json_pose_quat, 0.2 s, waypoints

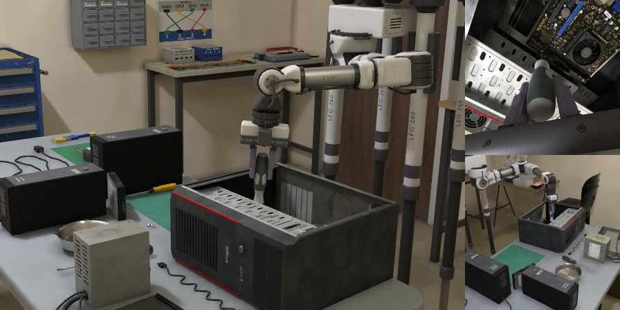R 740 143 230, 7 -1 -100, -72 70 -6, 31. Base. Camera 1837 1256 731, -64 -71 -28, -75 67 1
{"arm": {"position": [0.740, 0.143, 0.230], "rotation": [0.032, -0.390, 0.920, -0.020], "gripper": 0.031}, "base": [0.000, 0.000, 0.000]}

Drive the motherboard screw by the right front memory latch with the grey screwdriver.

{"arm": {"position": [0.741, 0.141, 0.227], "rotation": [0.036, -0.120, 0.992, -0.007], "gripper": 0.022}}
